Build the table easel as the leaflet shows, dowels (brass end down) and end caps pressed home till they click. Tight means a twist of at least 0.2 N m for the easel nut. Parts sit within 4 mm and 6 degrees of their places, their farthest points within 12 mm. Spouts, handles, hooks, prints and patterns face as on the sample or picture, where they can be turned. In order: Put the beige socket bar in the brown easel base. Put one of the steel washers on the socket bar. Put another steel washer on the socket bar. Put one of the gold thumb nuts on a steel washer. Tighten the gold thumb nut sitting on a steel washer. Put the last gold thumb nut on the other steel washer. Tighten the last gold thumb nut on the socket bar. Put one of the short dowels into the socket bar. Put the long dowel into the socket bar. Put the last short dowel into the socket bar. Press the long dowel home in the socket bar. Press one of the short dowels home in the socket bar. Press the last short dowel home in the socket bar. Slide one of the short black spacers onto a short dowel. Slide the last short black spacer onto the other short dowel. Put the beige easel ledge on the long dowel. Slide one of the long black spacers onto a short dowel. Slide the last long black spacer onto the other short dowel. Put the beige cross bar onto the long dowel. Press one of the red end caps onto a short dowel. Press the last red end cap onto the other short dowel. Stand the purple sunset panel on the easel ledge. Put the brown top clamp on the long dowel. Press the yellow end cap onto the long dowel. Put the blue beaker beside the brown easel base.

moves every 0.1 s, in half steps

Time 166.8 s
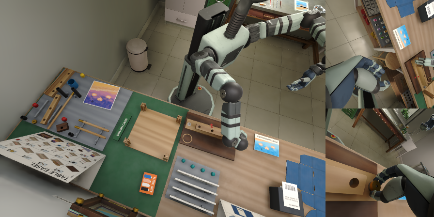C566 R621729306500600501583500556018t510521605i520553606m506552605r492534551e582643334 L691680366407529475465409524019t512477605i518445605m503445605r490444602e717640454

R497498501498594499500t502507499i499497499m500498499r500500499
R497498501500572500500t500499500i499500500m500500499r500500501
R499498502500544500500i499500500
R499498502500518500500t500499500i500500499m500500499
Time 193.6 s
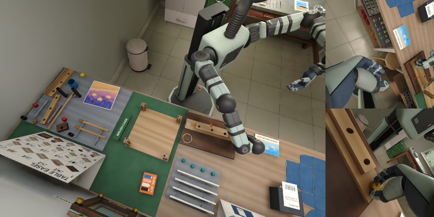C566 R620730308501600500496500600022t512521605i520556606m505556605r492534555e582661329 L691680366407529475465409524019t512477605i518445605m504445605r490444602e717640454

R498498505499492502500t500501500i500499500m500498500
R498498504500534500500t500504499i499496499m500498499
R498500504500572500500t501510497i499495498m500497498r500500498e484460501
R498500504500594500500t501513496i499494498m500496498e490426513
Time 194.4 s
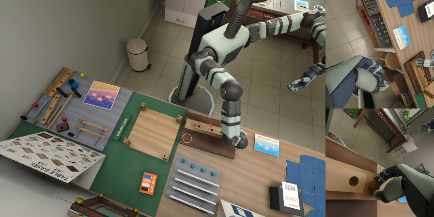C566 R621729308500600500576500565017t508524604i520555606m505552604r492534552e581641335 L691680366407529475465409524019t512477605i518445605m504445605r490444602e717640454

Ri498492498m500497499r500500498
hold
Rt503510497i499489497m500500501r500500498
hold
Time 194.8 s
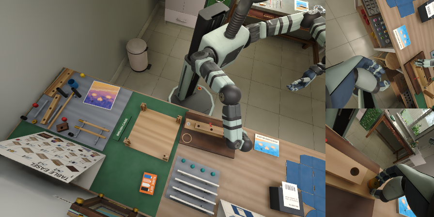C566 R621729308500600500559500581016t513525604i520557606m505550604r492534550e581646333 L691680366407529475465409524019t512477605i518445605m503445605r490444602e717640454

Rt502507498i499492498
Rt501502500i499498500m500500499r500500501
Rt501500500i499501500
Rt500499500m500501499
Ri500501500m500501500
Rt500499500i500501500m500502500
Rt501496500i500504500m500504501
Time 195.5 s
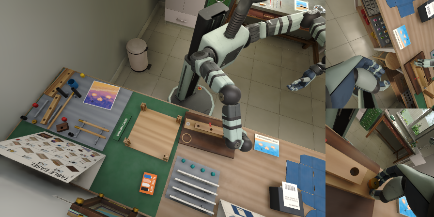C566 R620730308500600500559500580020t512523604i520559606m505552604r492534550e581646333 L691680366407529475465409524019t512477605i518445605m503445605r490444602e717640454

Rt501493500i500505499m500509501r500500502
Rt500494500i500504499r500500503
Rt500497500i500501499m500507500r500500504
Rm500503500
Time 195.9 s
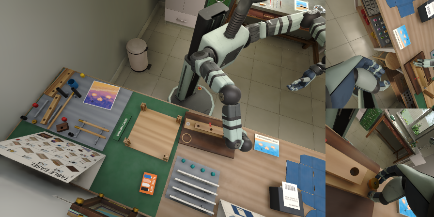C566 R621730308500600500559500581033t513517604i520563605m505561605r492534554e581646333 L691680366407529475465409524019t512477605i518445605m503445605r490444602e717640454

Rr500500502
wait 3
R497500503500498500500
R492500507500488500500
R491498511500476500500t500501500i500499500m500499500
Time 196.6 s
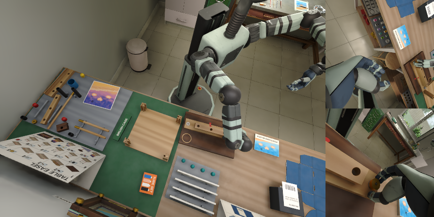C566 R620730308500600500555500584033t513517604i520562605m505561605r492534555e582647333 L691680366407529475465409524019t512477605i518445605m503445605r490444602e717640454

R493498510500468500500t500505500i500496500m500496500
R495500506500462500500t500508500i500492500m500492500
R497500503500456500500t500504500i500491500m500496500
R497500503500456500500t499499500i500496500m500496500
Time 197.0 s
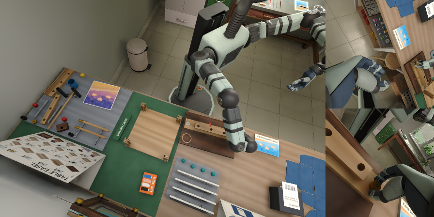C566 R619730309500600500528500596022t513521605i520555605m505556605r492534555e582652331 L691680366407529475465409524019t512477605i518445605m503445605r490444602e717640454

R498498504500472500500t499500500i500498500
Rt500508498i500498499m500497499
Rt501516496i499494498m500494498r500500498
Rt501517495i499493497m500493497
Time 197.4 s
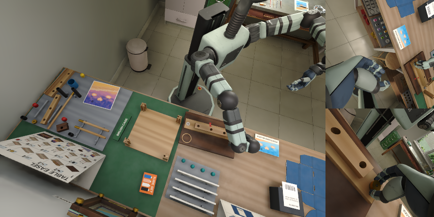C566 R619730309500600500520500598020t512523604i520555605m505554605r492534554e582655330 L691680366407529475465409524019t512477605i518445605m504445605r490444602e717640454

Rt501513497i499494498m500495498r500500498
R498498504498502499500i499493498m500494498r500500498
R498498504498510499500r500500498
R498498504500520500500r500500498
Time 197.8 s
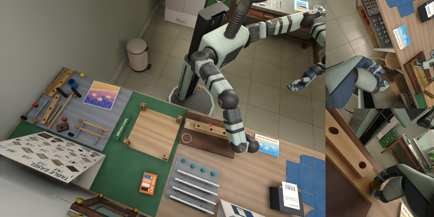C566 R619730309500600499525501597019t512523604i520555605m505554605r492534552e583654331 L691680366407529475465409524019t512477605i518445605m504445605r490444602e717640454

R498498504501526498500
R498498504500526500500t503513497i499494499r500500498
R498498504500526500500t504515496i499493499m499493498r500500498
R499500502500526500500t505517495i499493498m499492497
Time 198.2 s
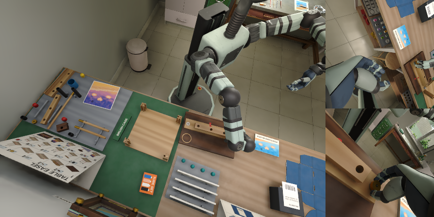C566 R619730309500600500543500590019t510523604i520554605m505554605r492534549e582650332 L691680366407529475465409524019t512477605i518445605m503445605r490444602e717640454

R499498502500526500500t506519494i499492497m499491496r500501498
R498498504500524500500t507519494i498492497
R499498502500520500500t508519494
R499498502500514500500t509519494r500501499
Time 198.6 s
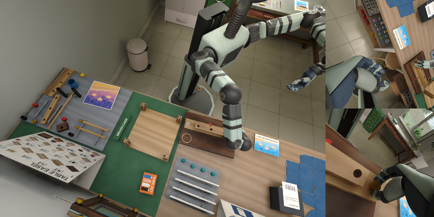C566 R619730309500600500556500583018t509523604i520554605m505554605r492535548e582646333 L691680366407529475465409524019t512477605i518445605m503445605r490444602e717640454

R499498502498510499500
R499498502498508499500
R499498502500500500500t510519494
hold
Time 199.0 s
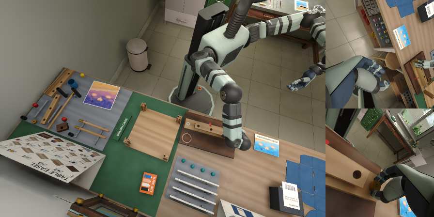C566 R619730309500600500558500582018t509523604i520554605m505554605r492536547e583645334 L691680366407529475465409524019t512477605i518445605m503445605r490444602e717640454

hold
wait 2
Rt511519494
Rt511526490i498488496m500488495
R498500504500504500500t511528488i498487495m500487494
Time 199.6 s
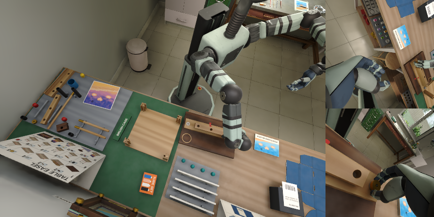C566 R619730309500600500558500582018t510523604i520554605m505554605r492536547e582646333 L691680366407529475465409524019t512477605i518445605m503445605r490444602e717640454

R498500504500508500500t511528488
R497502503500514500500i497486495
R497502503500516500500
R498502504500516500500
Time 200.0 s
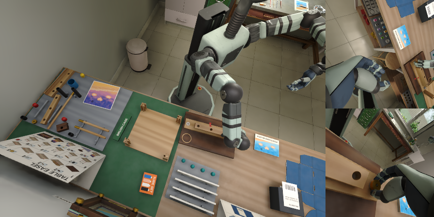C566 R619730309500600500563500578017t510524604i521554605m505554604r492536547e582644334 L691680366407529475465409524019t512477605i518445605m503445605r490444602e717640454

R498502504500516500500
R498502504500516500500t512528488
R498502504500516500500
R498502504500516500500
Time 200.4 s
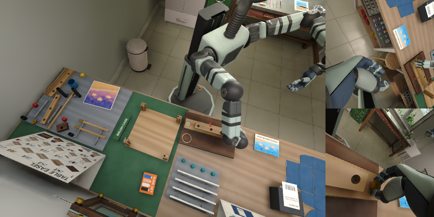C566 R619730309500600500570500571018t510524604i520554605m505554604r492536547e582642335 L691680366407529475465409524019t512477605i518445605m504445605r490444602e717640454

R498502504500516500500
R497502503500516500500t513528488
hold
hold
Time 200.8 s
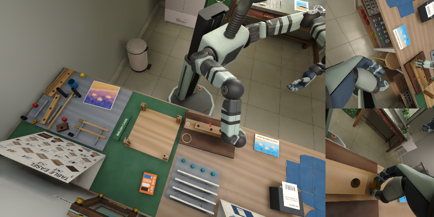C566 R619730309500600499577500564018t510524604i520554605m505554604r492536547e582640336 L691680366407529475465409524019t512477605i518445605m503445605r490444602e717640454

R498502504500504500500
Rt514528487
R498502504500508500500
R498502504500512500500
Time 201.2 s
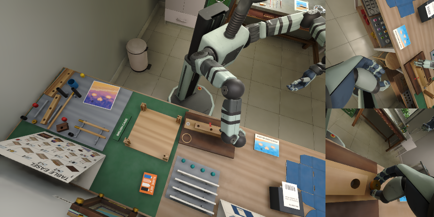C566 R619730309500600499579500562018t510523604i520554605m505554604r492536547e582639336 L691680366407529475465409524019t512477605i518445605m504445605r490444602e717640454

R498502504500516500500
R498502504500516500500
R498502504502514501500
R498502504502514501500t515529487
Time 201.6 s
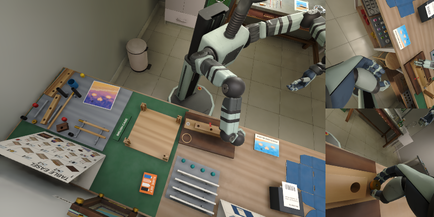C566 R619730309500600500584500554018t510523604i520554605m505554604r492536547e582638337 L691680366407529475465409524019t512477605i518445605m504445605r490444602e717640454

R499502502500516500500
R498502499498516499500t507527488m499487494
Rt500524490m499486494
Rt490512496i499491497m500489496
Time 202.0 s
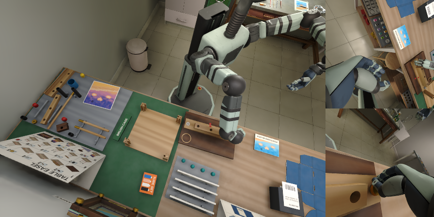C566 R620730309500600500588500547000t526545595i518546602m505548602r492536547e582636338 L691680366407529475465409524019t512477605i518445605m504445605r490444602e717640454

Rt491505499
Rt491506498i500492497m500492497
Rt492507498i499490497m499491497
Rt492508497
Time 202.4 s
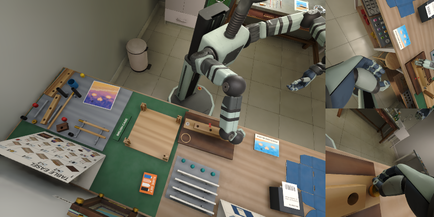C566 R620730309500600500589500546000t525545597i518546603m505545602r492536547e582636338 L691680366407529475465409524019t512477605i518445605m504445605r490444602e717640454

R497498501t492509496m499492496
Rt492510495i499489496m500492496
Rm500492496
Rt492510495
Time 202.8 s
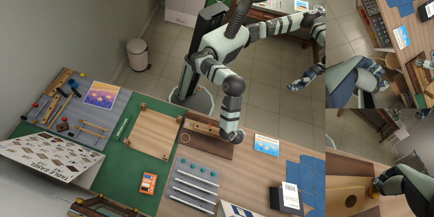C566 R620730309500600500589500546000t525546598i518545604m504541602r492536547e582636338 L691680366407529475465409524019t512477605i518445605m503445605r490444602e717640454

Rt493510495i499488495
Rt492502499i500494497m501499499r500500501
Rt491486505i501506501m501511503r500499504
Rt489472506i502516502m501521504r500498506
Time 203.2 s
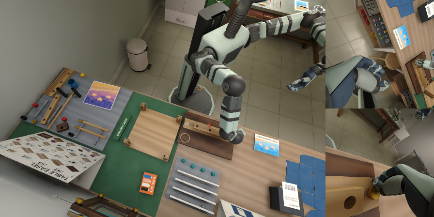C566 R620730309500600500589500546000t524543599i517545604m504542602r492536548e582636338 L691680366407529475465409524019t512477605i518445605m503445605r490444602e717640454

Rt490472505i502518502m501521503r500499505
Rt490473504i502513501r500499505
Rt491474503i501505500
R492504494t491476502i501501499
